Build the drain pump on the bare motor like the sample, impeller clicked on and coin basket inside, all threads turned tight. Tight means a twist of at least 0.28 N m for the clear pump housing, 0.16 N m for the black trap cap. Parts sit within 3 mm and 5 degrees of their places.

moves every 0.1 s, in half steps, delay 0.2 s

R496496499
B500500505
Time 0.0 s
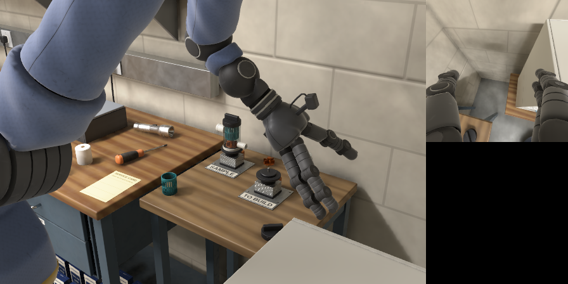C526 R557612436569567473452514413152t500408677i515590678m485590678e510469396

B500500518
R497498500 B500500536
B500500551
B500500562
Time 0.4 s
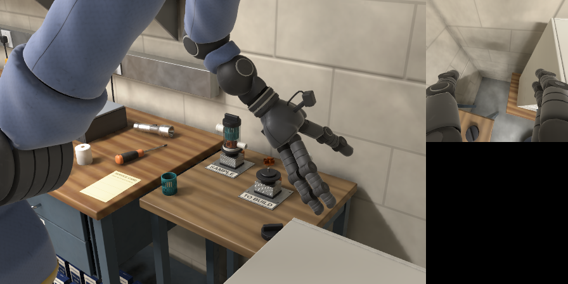C526 R555612446570567476457514411152t500408677i515590678m485590678e510469404

B500500568
B500500567
B500500561
B500500550
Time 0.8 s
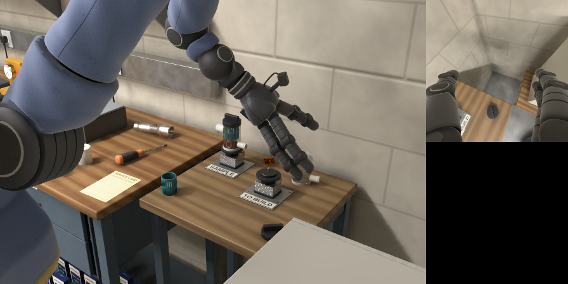C526 R547612477573567488472513405152t500408677i515590678m485590678e510469424

B500500535
B500500517
hold
hold
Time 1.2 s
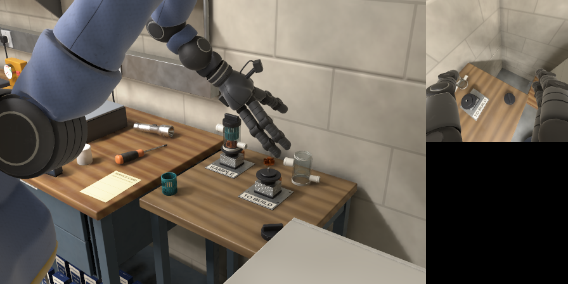C526 R538612500574567497484513402152t500408677i515590678m485590678e507469446

hold
hold
R505498512506500502500t500503500i500497500m500497500
R518498526510502506500t500512500i500489500m500489500
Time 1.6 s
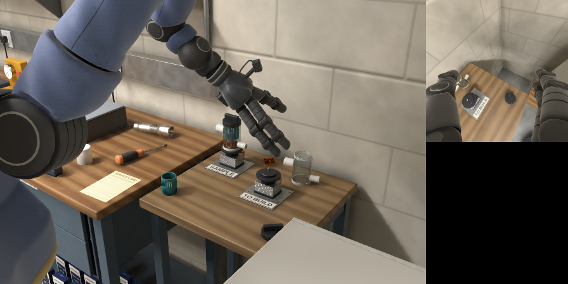C526 R538612500574567497484514402152t500408677i515590678m485590678e507469446

R528500538519504511500i500488500m500488500
R533502547527506515500t500510499i500490499m500490499
R532504551533508517500t500508499i500490499m500490499
R530504554536508520500t500507500i500489500m500489500
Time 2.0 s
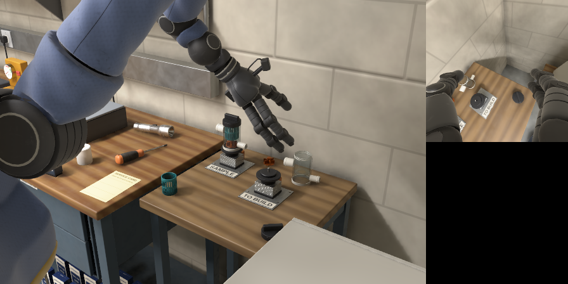C526 R542613506570571502481522404136t500420677i515578679m485578679e512472440

R526504556537508521500t500506500i500488500m500488500
R524506558537510524500t500506500i500488500m500488500
R521508558537512527500t500507500i500488500m500488500
R517510560537514527500t500508500i500488500m500488500
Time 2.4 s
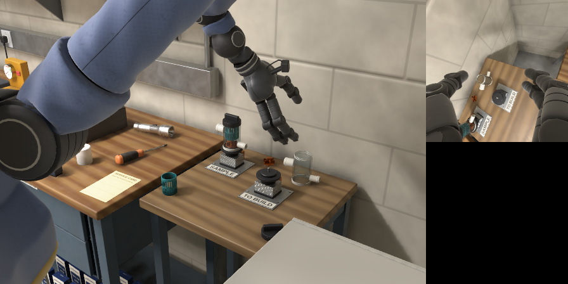C526 R549615518559579517470541414114t500428677i515565678m485565678e526483423

R516510558537516527500t500508500i500488500m500488500e561588444
R513512561537516527500t500509500i500488500m500488500e557592452
R509514560535518527500t500509500i500488500m500488500
R507518559532518527500t500510500i500488500m500488500
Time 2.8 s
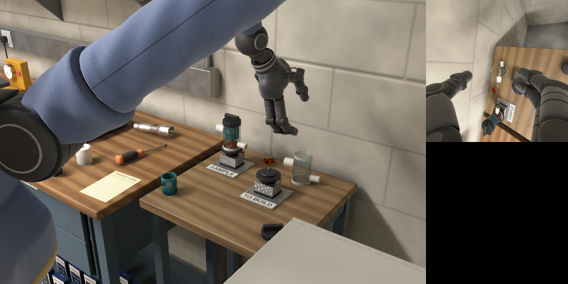C526 R553618532546583532452554431090t500438677i515550678m485550678e539499411

R504518559528520526500t500509500i500488500m500488500
R502520559524522524500t500511500i500495500m500495500
R498520561520524520500t500512500i500495500m500495500
R496522560515526516500t500512500i500496500m500496500e514520554
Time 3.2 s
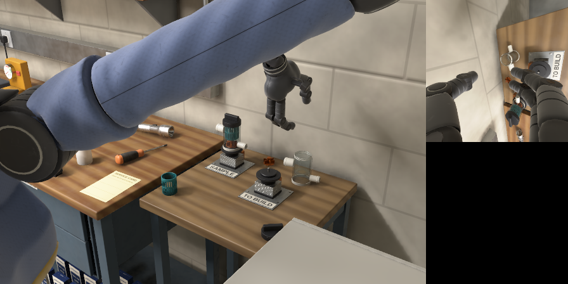C526 R555623547535583545430554453061t500451677i515535678m485535678e550517409

R493524560511528518500t500512500e498490572
R490526557507528519500t500507499i500493499m500493499e496488575
R490528557503526524500t500503500i500499500m500499500e497500574
R490530555502526525500t500502500
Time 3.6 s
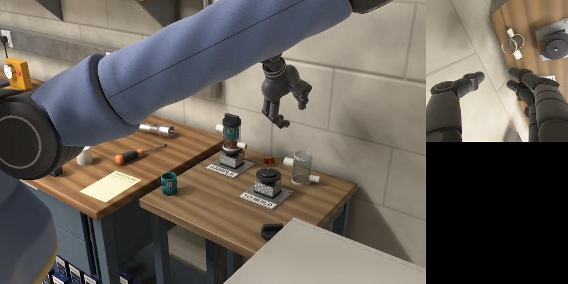C526 R554629560533583544416547473043t500465677i515531678m485531678e549516424

R487534555501526527500
R484536552498524527500t500501500
R484540549496524529500i500501500m500501500e488500579
R485540545495524527500
